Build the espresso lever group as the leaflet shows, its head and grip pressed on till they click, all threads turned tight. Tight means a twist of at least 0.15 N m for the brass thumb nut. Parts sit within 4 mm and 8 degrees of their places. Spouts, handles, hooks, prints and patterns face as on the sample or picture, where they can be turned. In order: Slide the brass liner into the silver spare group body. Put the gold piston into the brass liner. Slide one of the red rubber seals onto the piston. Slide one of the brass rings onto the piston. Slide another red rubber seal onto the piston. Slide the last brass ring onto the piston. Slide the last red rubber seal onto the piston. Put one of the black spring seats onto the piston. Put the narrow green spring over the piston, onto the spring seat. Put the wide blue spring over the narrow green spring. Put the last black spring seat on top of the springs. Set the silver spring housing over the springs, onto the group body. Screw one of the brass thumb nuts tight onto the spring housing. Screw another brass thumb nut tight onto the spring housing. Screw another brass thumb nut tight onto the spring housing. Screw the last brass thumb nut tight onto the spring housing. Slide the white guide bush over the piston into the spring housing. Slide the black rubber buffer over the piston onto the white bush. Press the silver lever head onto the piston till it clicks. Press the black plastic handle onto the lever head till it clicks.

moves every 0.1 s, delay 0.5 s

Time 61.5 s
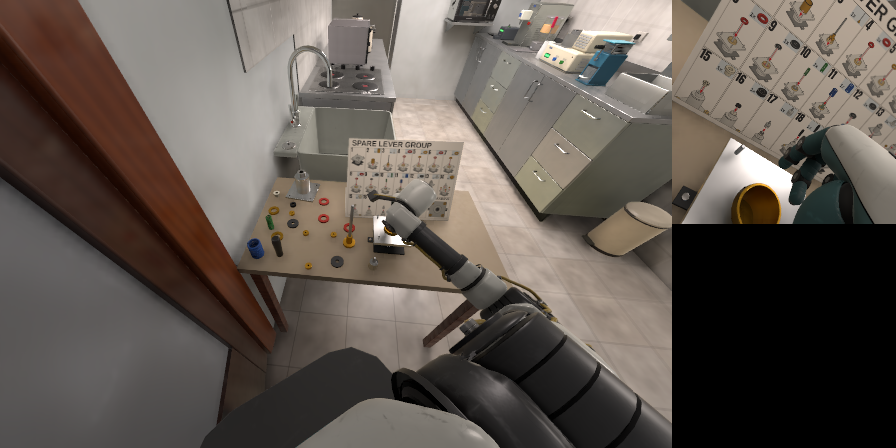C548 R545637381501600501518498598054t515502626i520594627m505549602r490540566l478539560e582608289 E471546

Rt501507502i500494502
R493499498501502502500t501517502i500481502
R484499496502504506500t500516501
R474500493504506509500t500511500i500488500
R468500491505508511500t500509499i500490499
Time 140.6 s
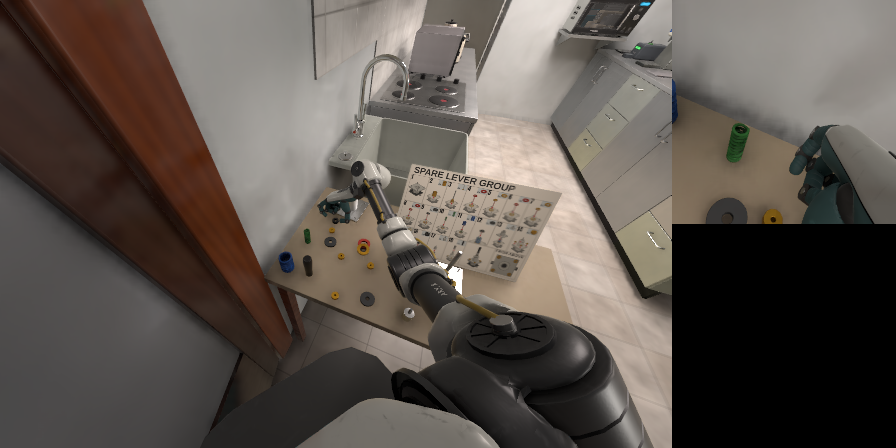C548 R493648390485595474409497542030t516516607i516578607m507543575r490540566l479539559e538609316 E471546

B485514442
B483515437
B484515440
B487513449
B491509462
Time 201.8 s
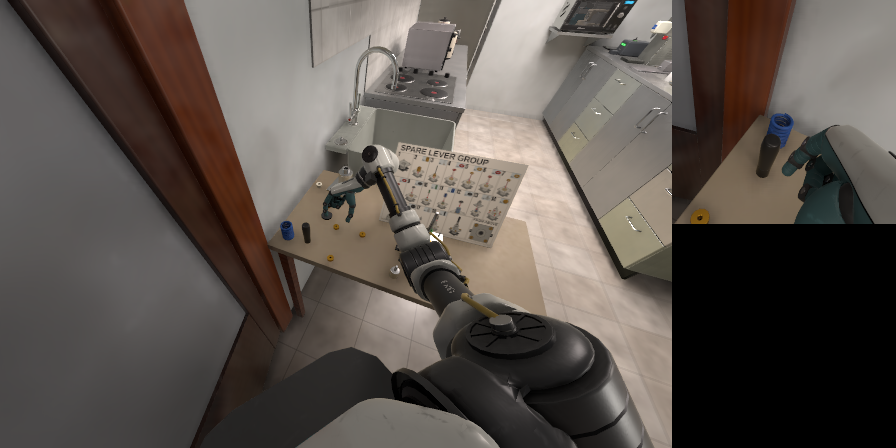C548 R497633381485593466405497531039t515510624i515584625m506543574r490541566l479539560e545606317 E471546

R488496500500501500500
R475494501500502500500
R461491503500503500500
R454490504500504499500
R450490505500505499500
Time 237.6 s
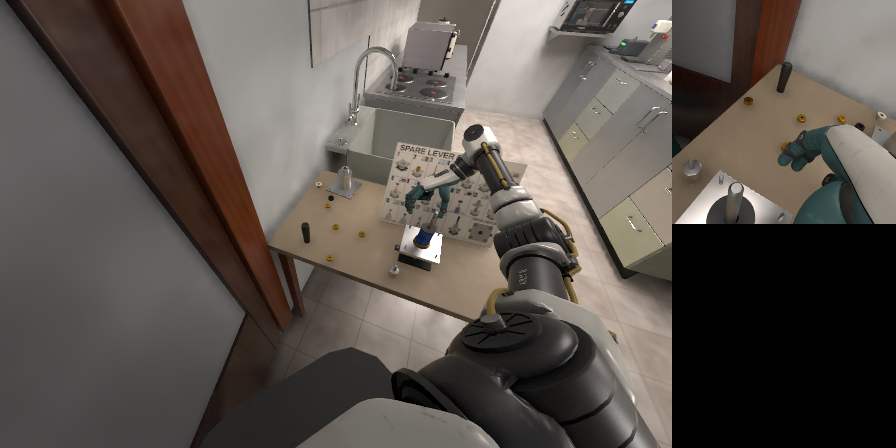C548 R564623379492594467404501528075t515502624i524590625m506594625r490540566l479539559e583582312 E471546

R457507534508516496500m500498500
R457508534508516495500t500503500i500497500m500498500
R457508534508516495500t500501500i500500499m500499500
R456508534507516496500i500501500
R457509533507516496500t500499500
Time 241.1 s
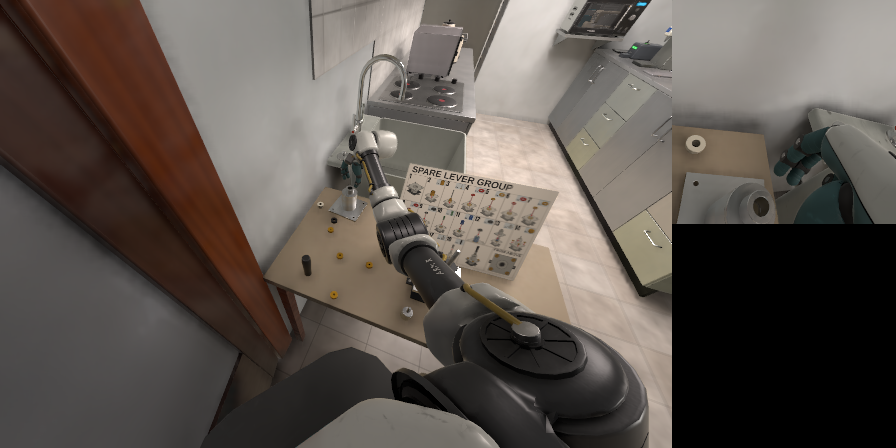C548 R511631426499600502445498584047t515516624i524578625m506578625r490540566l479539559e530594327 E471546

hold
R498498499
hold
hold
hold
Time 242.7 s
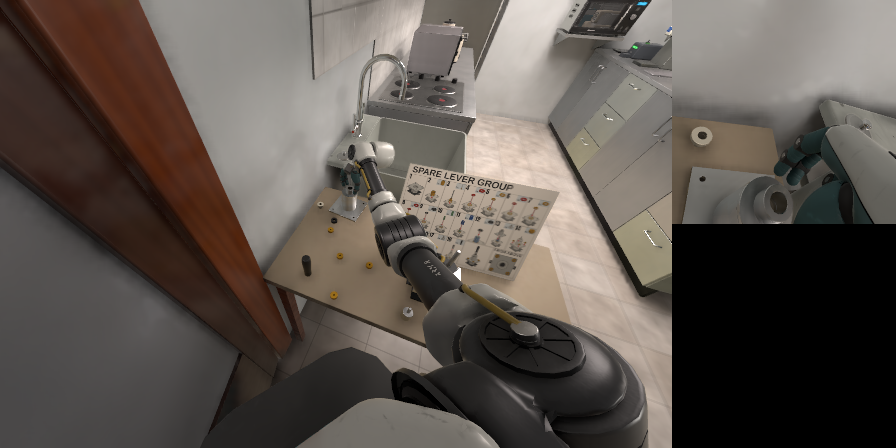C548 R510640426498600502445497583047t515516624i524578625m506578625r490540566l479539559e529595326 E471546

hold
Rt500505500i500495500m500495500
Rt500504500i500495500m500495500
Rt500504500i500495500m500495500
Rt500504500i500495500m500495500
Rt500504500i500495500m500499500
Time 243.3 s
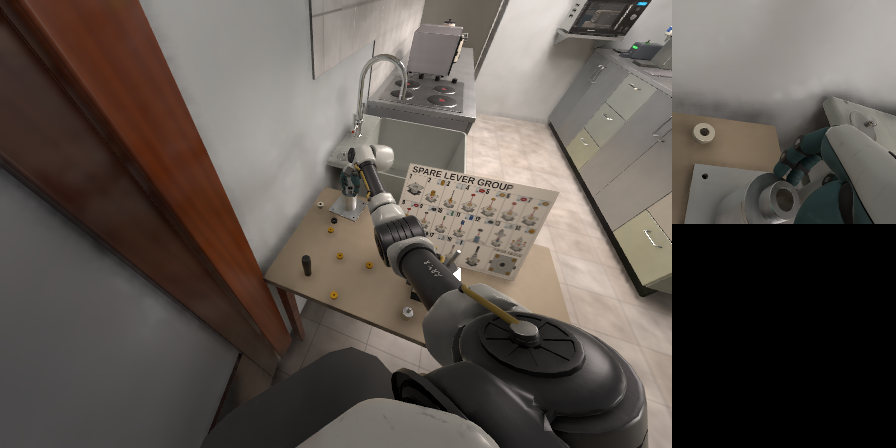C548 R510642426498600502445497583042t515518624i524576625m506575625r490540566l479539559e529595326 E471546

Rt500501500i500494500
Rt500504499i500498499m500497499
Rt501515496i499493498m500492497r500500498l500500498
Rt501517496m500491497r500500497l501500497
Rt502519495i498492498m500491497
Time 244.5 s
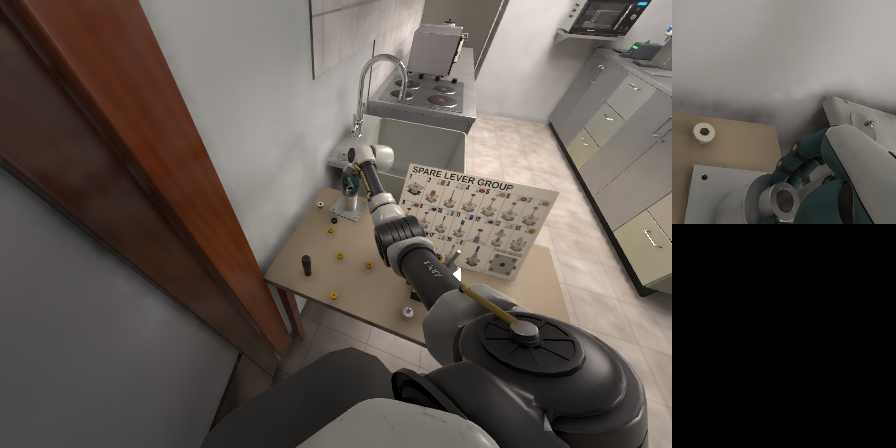C548 R510642426498600502445497584026t515526624i524566625m506568625r490540562l479539556e529595326 E471546

R492465480500496500500t503528491i498487496m499486495r500501498
R488461472500494500500l500501499
R486459467500494500500m500486494r500501499
R486459466500494500500t503527490r499501499
R486458466500493500500
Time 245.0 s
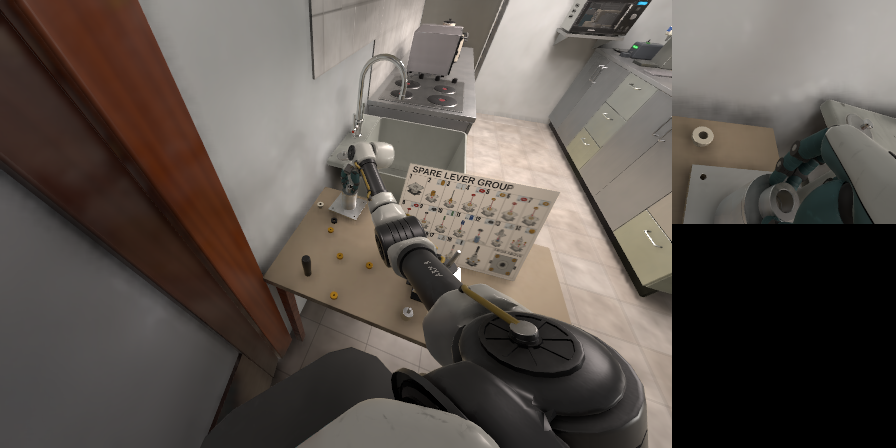C548 R510638426498600502445497583025t515526624i524565625m506568625r490541558l479540553e530596326 E471546

R486459467500493500500
R486459467499493500500
R487462468499494500500
R489468474499495500500
R492476481500496500500
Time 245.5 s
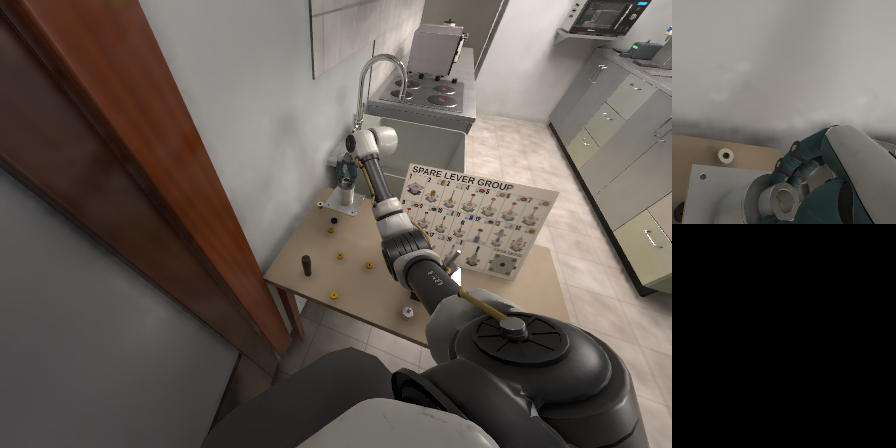C548 R504621413498600503438497578025t515527624i525565625m506567625r490542556l478542551e534603321 E471546

R495486490
R498492495
hold
hold
hold
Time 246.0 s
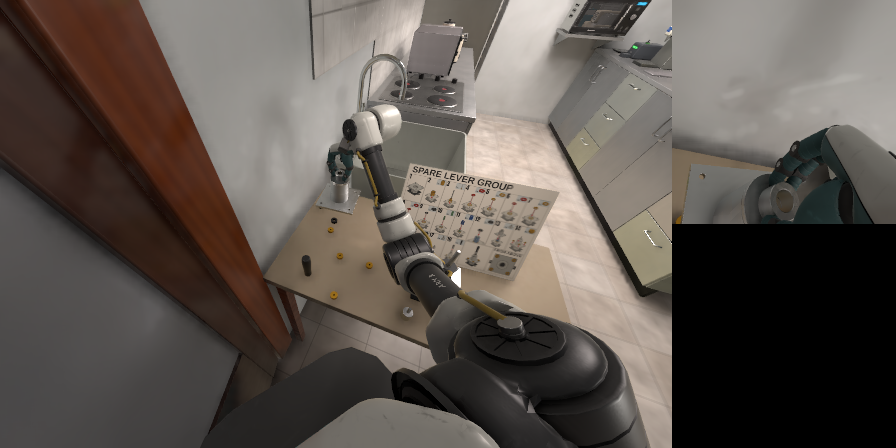C548 R498603398498600502430497571024t516527624i525565625m506567625r489542556l478542551e535604321 E471546

B497501496
B486503483
B473507465
B460511449
B453514440
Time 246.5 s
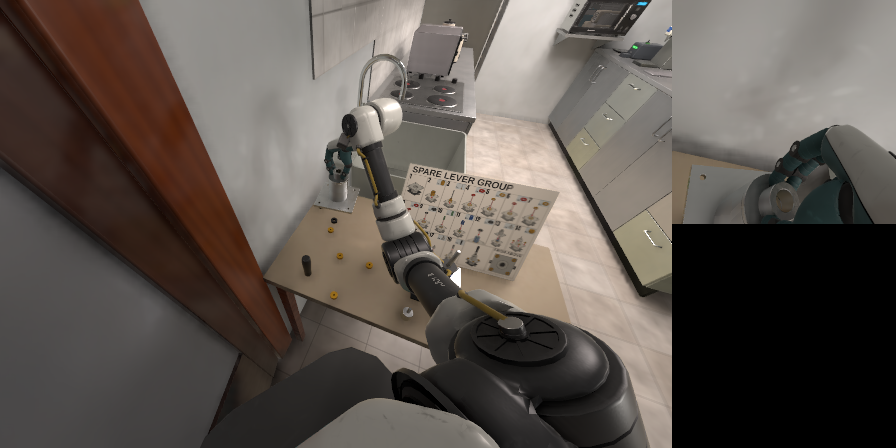C548 R497600396498600502429497570024t516527624i525565625m506567625r489542556l478542551e534603321 E471546

B450514437
B454513441
B462511452
B473508466
B488503483
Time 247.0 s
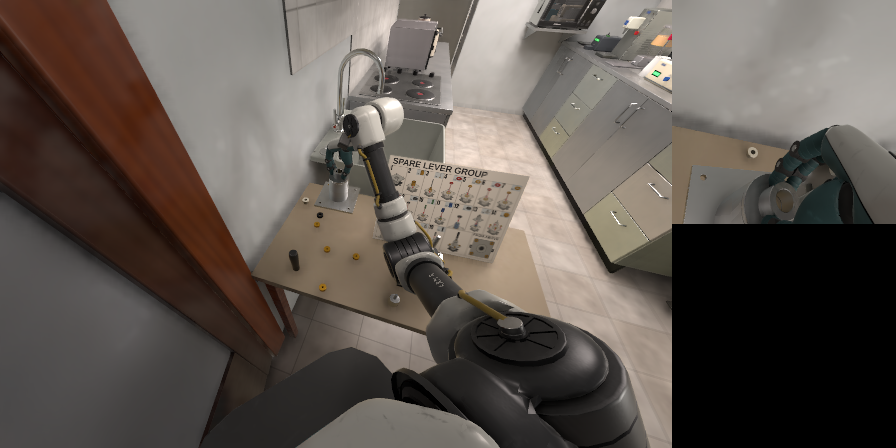C548 R498601394498600502429497570024t516527624i525565625m506567625r489542556l478542551e536603318 E471546

hold
hold
hold
hold
hold
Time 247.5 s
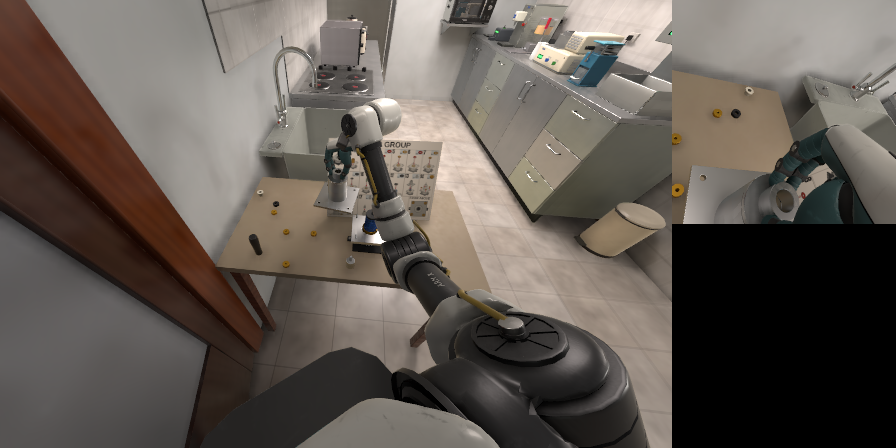C547 R496600397497600502429496570024t516527624i525565625m506567625r489542556l478542551e533603323 E471546

hold
hold
hold
R499498500
hold
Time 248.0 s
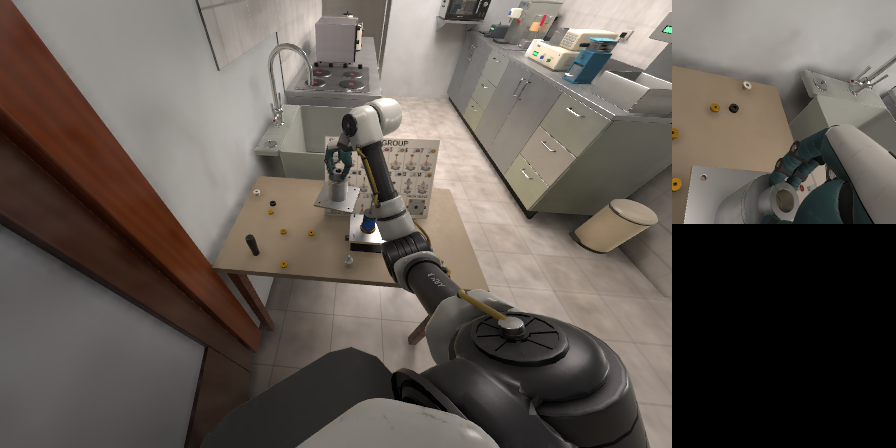C548 R497601396498600502429497570024t516527624i525565625m506567625r489542556l478542551e534603320 E471546

R500496498
R503487496
R507475495500498500500
R513463492500497500500
R518457489500496500500
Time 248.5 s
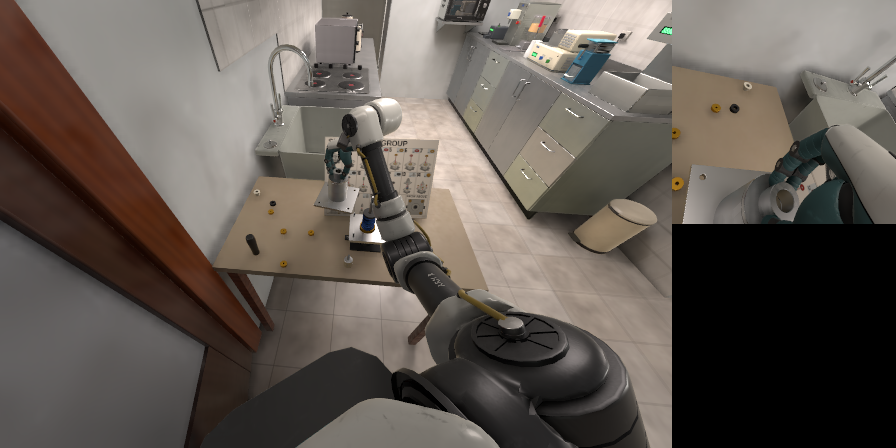C548 R497601396498600502429497570024t516527624i525565625m506567625r489542556l478542551e534603321 E471546

R527460485500494500500
R535469482500492500500
R542485479500491500500
R544499478500490500500
R537506480499492501500
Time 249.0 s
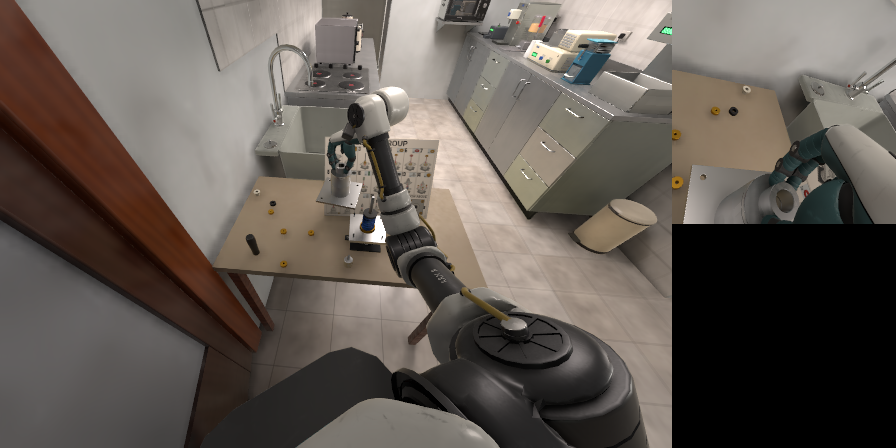C548 R500593395498600502427497569024t516527624i525565625m506567625r489542556l478542551e537599323 E471546

R527505485499494501500
R513502491
R504499496500498500500
hold
hold
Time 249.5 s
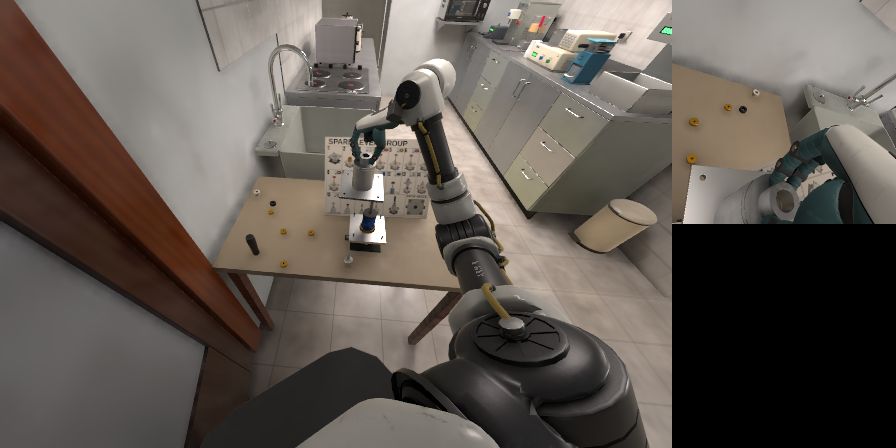C548 R517582387498600502419497558024t516527624i525565625m506567625r489542556l478542551e565589321 E471546

R500498499
R500501499500501500500
R499511499500502500500
R498523500500502500500
R498534500
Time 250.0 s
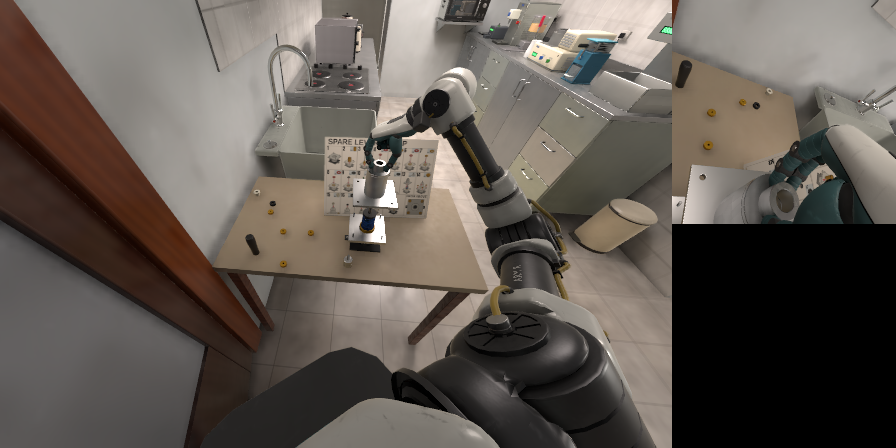C548 R524584383497600502415497553024t516527624i525565625m506567625r489542556l478542551e581582315 E471546

R499540499501501500500
R499544499
R500544499
R499544499
R499541498
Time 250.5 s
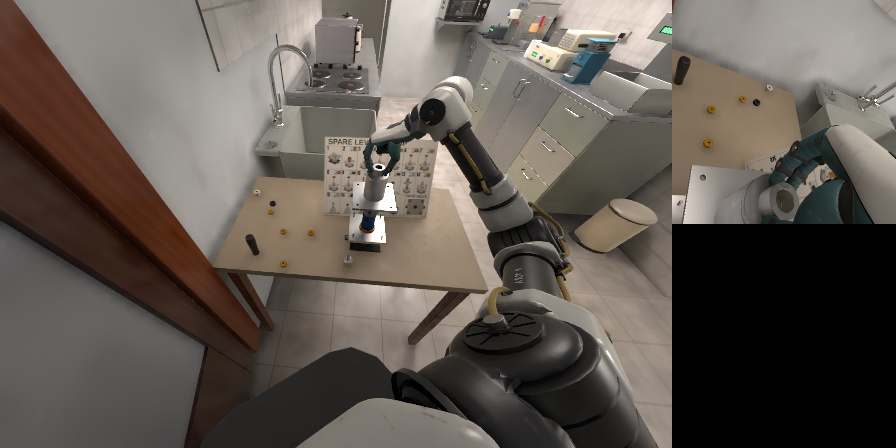C548 R524590383497600501416497555024t516527624i525565625m506567625r489542556l478542551e582583313 E471546

R499536498
R499522499
R499497499i497487496m499485494r500501500
R499480499
R500481499
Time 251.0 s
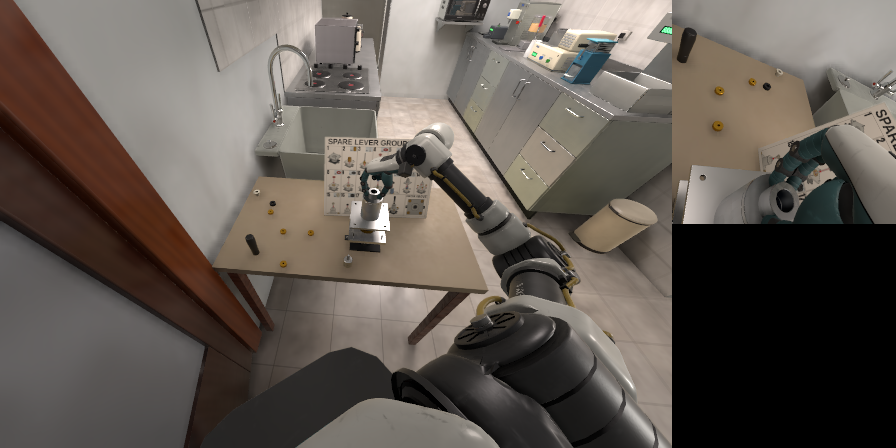C548 R524612383497600502417496556024t516527624i525565625m506567625r489542556l478542551e585590306 E471546

hold
hold
hold
R499498498500499500500
R498499497500497500500
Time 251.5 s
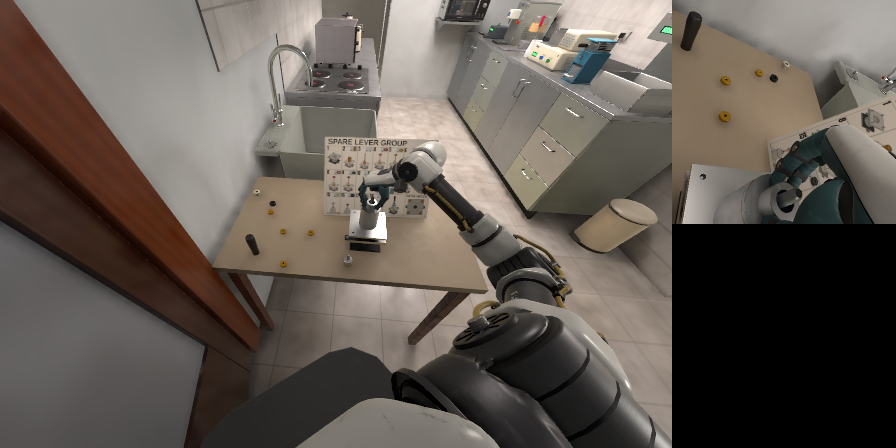C548 R524619383497600502417496556024t516527624i524565625m506567625r490543556l478542551e584593303 E471546

R499504497
R499509498
R499512498
R499511498
R499506499
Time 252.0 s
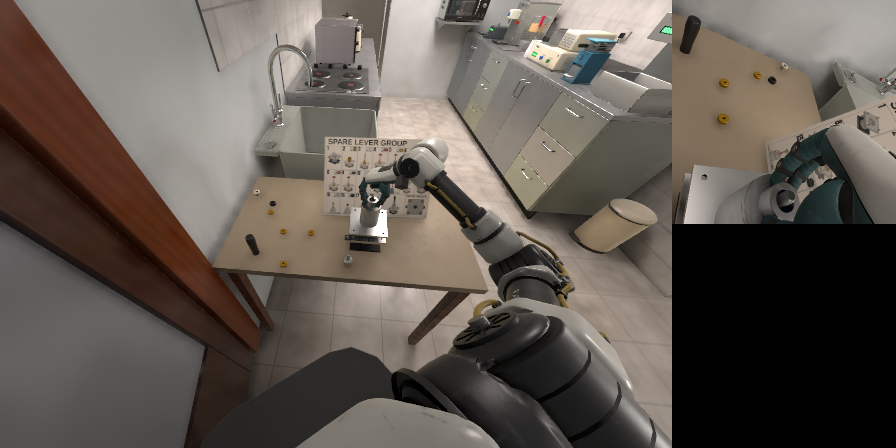C548 R524618383497600502417496555024t516527624i524565625m506567625r490543556l478542551e584592304 E471546

hold
hold
hold
R500498499t501514496i499493498m500492497
Rt500501500i500499500m500499500
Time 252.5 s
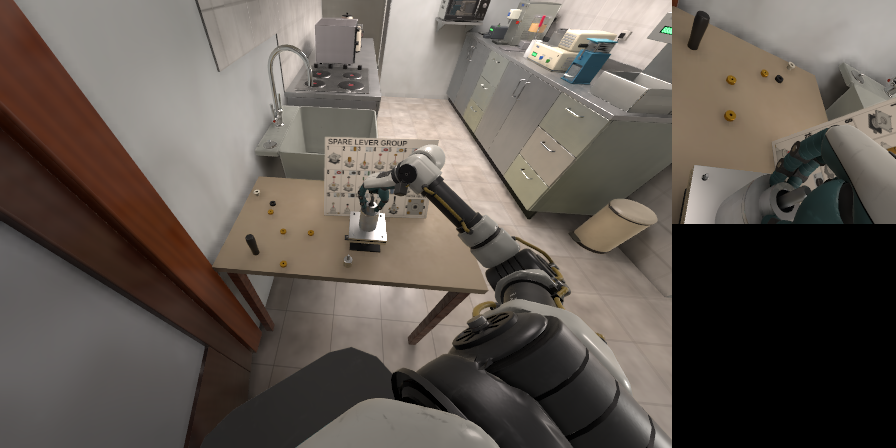C548 R524623383497600502416496553024t516527624i524565625m506567625r490543556l478542551e584595303 E471546

Rt500498500i500502500m500502500
Rt500497500i500504500m500504500
Rt500491500i500511500m500510500r500499502l500499501
Rt500490500i500512500m500511500r500500504l500500503
Rt500493500i500508500m500506500r500498506l500499503
Rt500498500i500502500r500499503l501498506
Rm501499500r500497504
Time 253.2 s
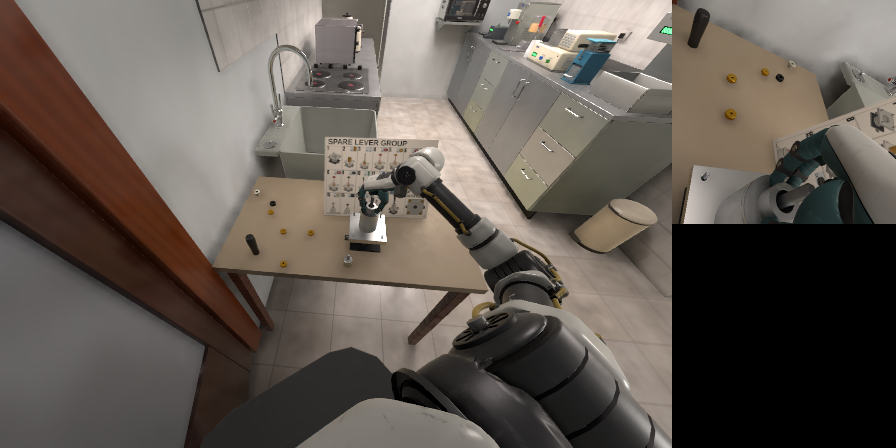C548 R524624383497600502416496553028t515524624i524567626m506568626r490543556l478542551e583596303 E471546

Rr500498503l500500503
R501492501r500499503l500500502
R503480506
R507474511r500501502
R509478515l501500501
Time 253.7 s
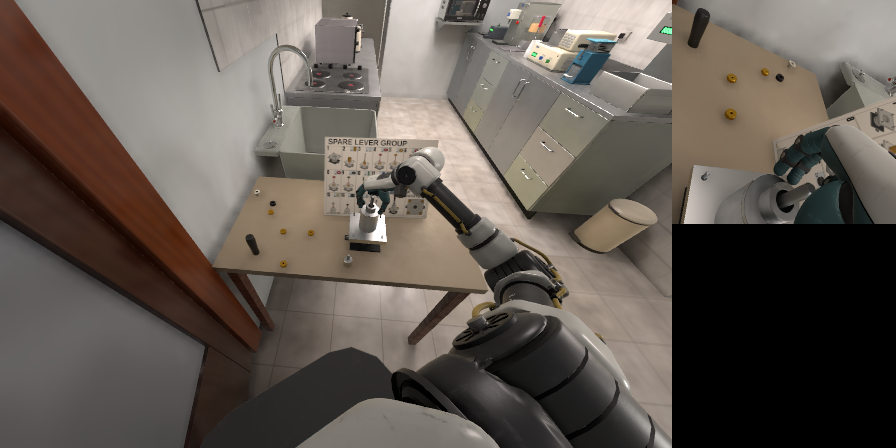C548 R524624383497600502416496553048t515515624i524579626m506579626r490541561l478540555e583596303 E471546

R508486513
R504493507
hold
hold
hold
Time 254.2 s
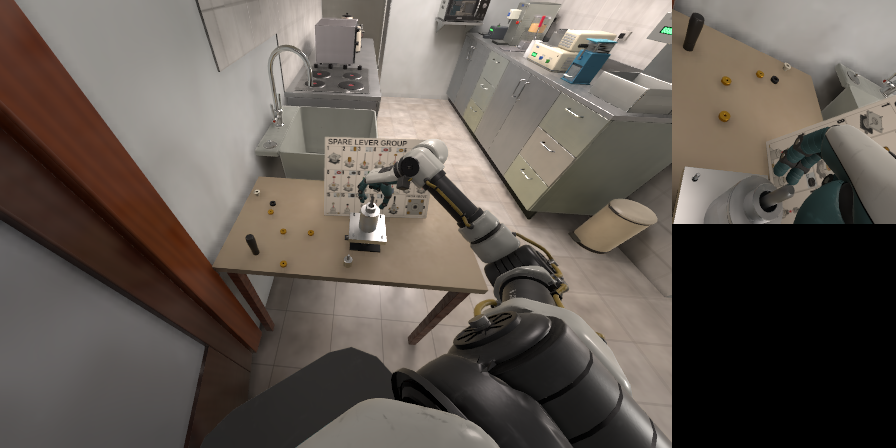C548 R525618386497600502416496553047t515516624i524578626m507578626r490540565l478539559e583593305 E471546

Ri499501500m500499499
R499498499t500494501i498508501m499489495
Rt499484501i495518501m498474480
Rt500477499i495524498m499468461
Rt500479498i494519497m501480461
Ri495510497m501491474
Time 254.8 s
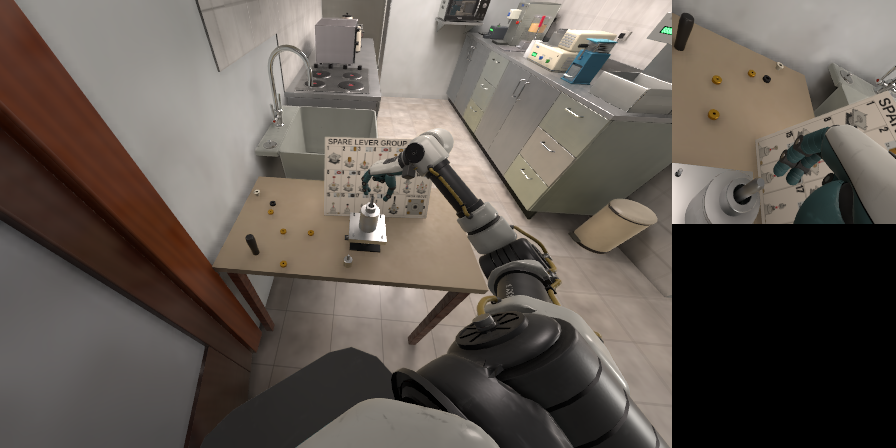C548 R528615389497600502416496553047t515516624i524578626m507578626r490540566l479539560e581592308 E471546

Rm501499488
Rm500499494
Rm500500496
hold
R498491502t500516501i500489502
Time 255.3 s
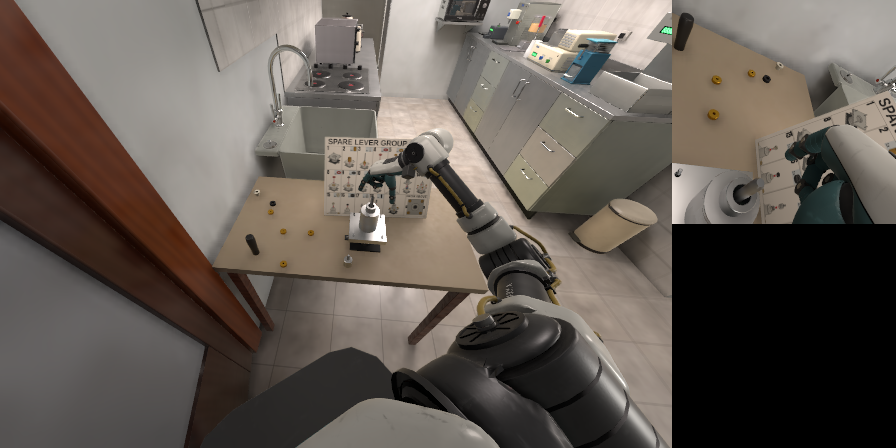C548 R528615389497600502416496553068t515491624i517604624m506545584r490540566l479539560e581593308 E471546

R494478508499501501500
R485467514498502502500t500514501i500485501
R472464518497503502500t500512500i500489500
R460477515497503502500t500513500i500489500
R451499507497502502500t500512500i500489500
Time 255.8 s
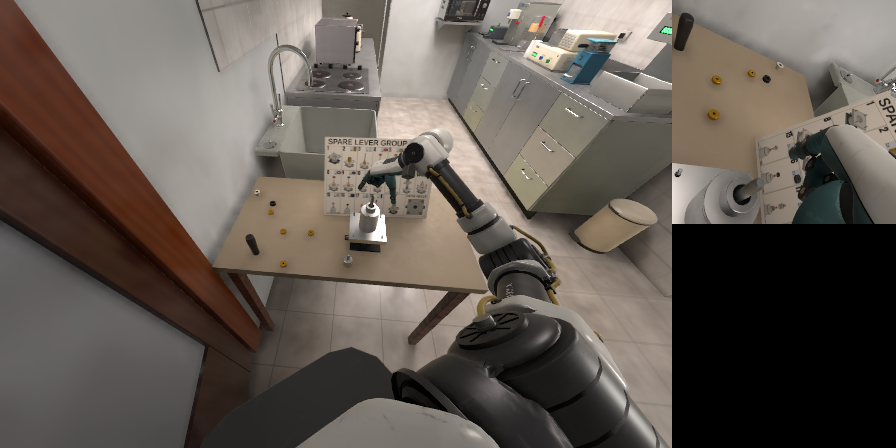C548 R528615389497600502416496553071t515489623i515605624m506544575r490540566l479539560e581593308 E471546

R449520500498502501500t500511500i500489500
R450530496498502501500t500498500i500493500
R452533494498502501500t500503499m500500499r500500499l500500499
R453535494t500502500i500496500r501500500l500500499
R453535494499501501500r501500500l500499500
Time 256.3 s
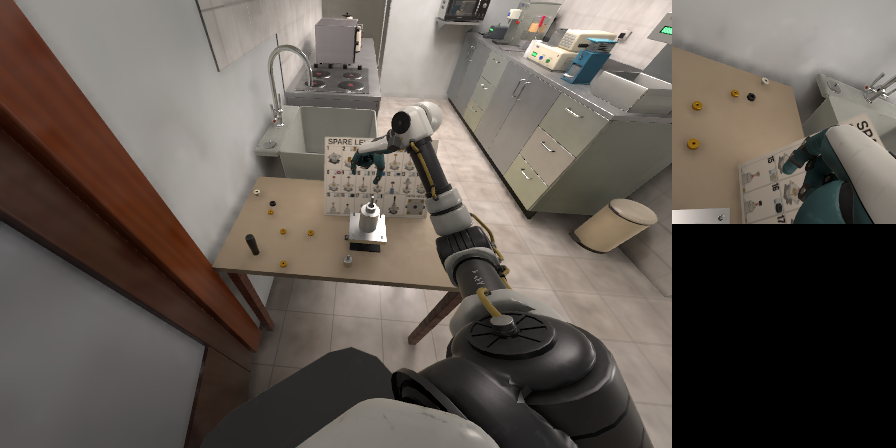C548 R516603396493600498418496557036t515513625i515584626m506543575r490540566l479539560e562596319 E471546

R453535494499502502500t500501500r500500501l500500501
R452534494498502502500t500506499i501492499m500500499r499500499l500500499
R453534494t500501500i500499500m500500501r499500500l500501500
R453533494499501501500
R453534494499502501500l500500501
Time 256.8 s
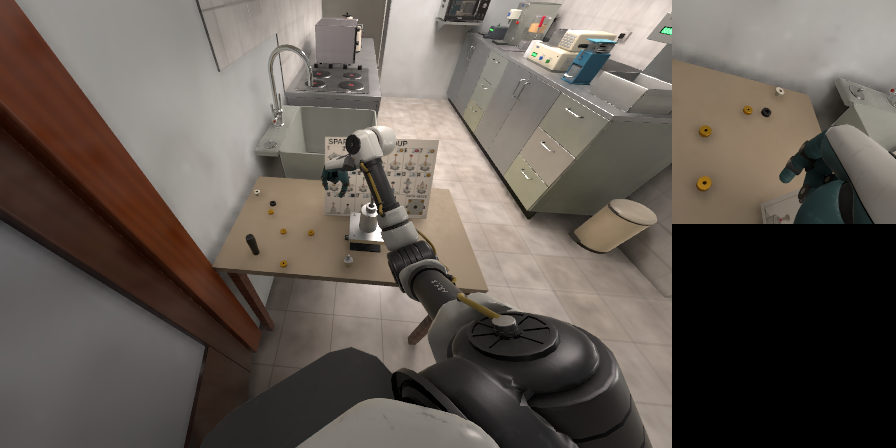C548 R492619395491599494419496559024t515519624i515574626m506543574r490540566l479539559e538607318 E471546

R453534494499502501500
R453534494499502501500
R458529494499502502500
R467523495l501500500
R479514496500501501500
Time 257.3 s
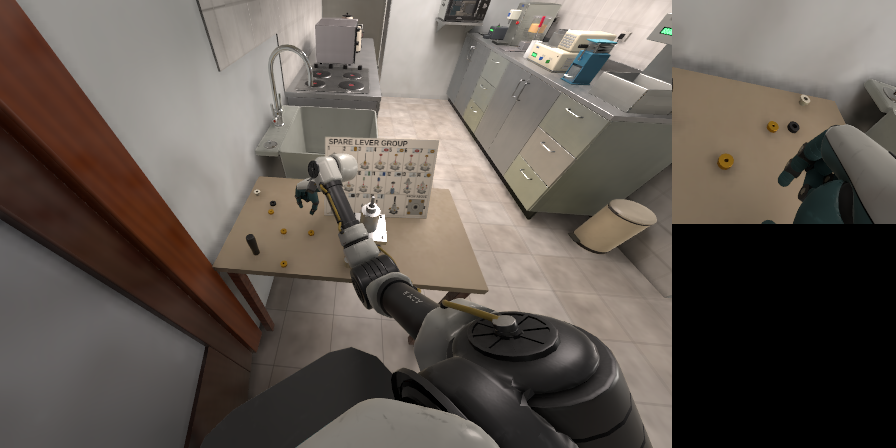C548 R468637393489599491421496561021t515522624i515572626m506543574r490540566l478540560e517612311 E471546

R490505498
hold
R500498499500500500500
hold
R500499499
